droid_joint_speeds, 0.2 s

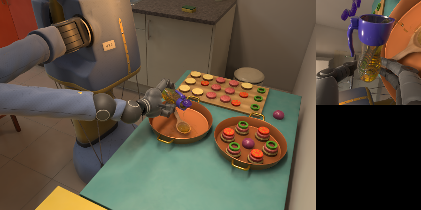R joints 112 72 -121 125 -10 39 -112, 596 -137 103, -6 96 -28, 13 -27 -95, 51, tips 0 -36 176, 15 37 178, -15 37 178. Torso joints 447. Base. Camera 1136 -894 729, -51 63 -59, 78 62 0

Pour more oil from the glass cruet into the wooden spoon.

[0.00, 0.00, 0.00, 0.00, 0.01, 0.00, 0.01, 0.76, 0.000, 0.000, 0.000, 0.000, 0.000, 0.000, 0.000, 0.000, 0.000, 0.000, 0.000, 0.000, 0.00]
